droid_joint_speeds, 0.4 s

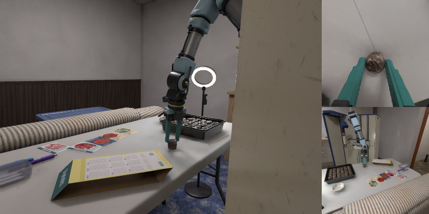R joints 78 39 30 137 89 -21 108, 389 -438 43, 5 -13 -99, -96 -30 0, 36. Torso joints 644. Camera 525 333 313, -11 -98 -17, -99 11 2

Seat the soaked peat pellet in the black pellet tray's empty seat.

[0.11, -0.16, 0.11, -0.01, 0.52, -0.02, -0.43, 0.57, 0.000]
